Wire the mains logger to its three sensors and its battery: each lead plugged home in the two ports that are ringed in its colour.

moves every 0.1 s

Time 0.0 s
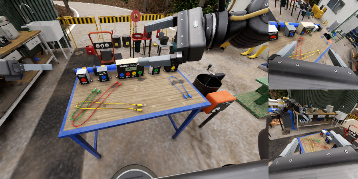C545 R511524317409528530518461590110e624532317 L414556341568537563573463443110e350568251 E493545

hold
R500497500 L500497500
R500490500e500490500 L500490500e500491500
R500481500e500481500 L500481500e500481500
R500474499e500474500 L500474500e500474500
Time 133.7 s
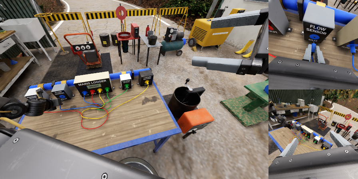C548 R545522308428528564552461576110e649531263 L371644353483571569597500524013e356539285 E516548

L500501501
hold
hold
L499500502500501500500
L498500505500502500500
L498500507500502500500
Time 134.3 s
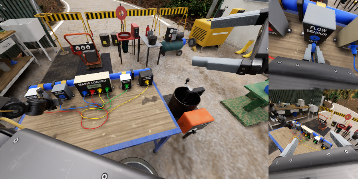C548 R545522308428528564552461576110e649531263 L371644355484570569597500522013e356539285 E516548

L498500508500502500500
L498500508
L498499509
L498499509
L498500509
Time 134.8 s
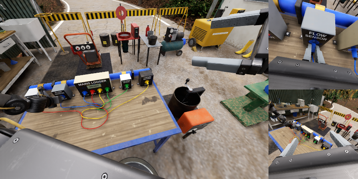C548 R545522308428528564552461576110e649531263 L370644359485571569598500521013e356540285 E516548

L498500509
L498500510
L497500511
L497500511
hold
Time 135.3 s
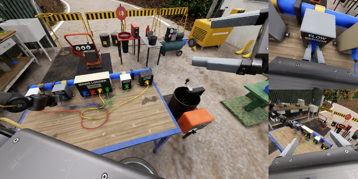C548 R545522308428528564552461576110e649531264 L369645361485571568598500521013e355542286 E516548

hold
hold
L498500505
L499500501
L500500499
L501499498
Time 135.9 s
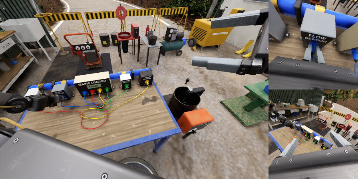C548 R545522308428528564552461576110e649531263 L369645360485571569598500521013e356541285 E516548

L501499498500501500500
hold
hold
hold
L500499500500500500500
hold
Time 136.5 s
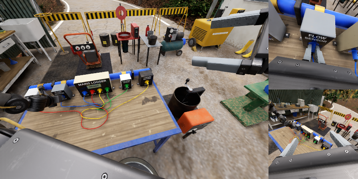C548 R545522308428528564552461576110e649531263 L369645360485571569598500521013e356541285 E516548

L500499499
hold
L500500500
hold
hold
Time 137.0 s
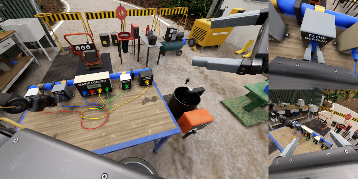C548 R545522308428528564552461576110e649531263 L369645360485571569598500521013e355541285 E516548

hold
L500500500500500500520
hold
hold
hold
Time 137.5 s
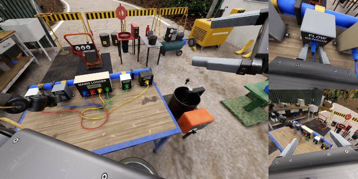C548 R545522308428528564552461576110e649531263 L369645360485571569598500521033e356541285 E516548

hold
hold
L502491491
L504480481
L507467472
L508459468
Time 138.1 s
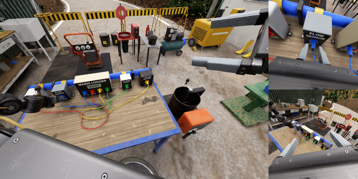C548 R545522308428528564552461576110e650531263 L371638354485571569598500521033e357532285 E516548

L508455467
L507453467
L507452468
L506453470
L506461475
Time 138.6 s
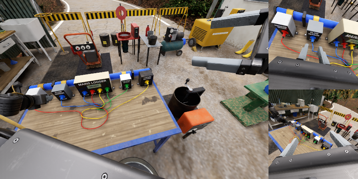C548 R545522308428528564552461576110e649531263 L374616339485571569598500521033e366506280 E516548

L504471481
L502485490
L500494496
L500500500
hold
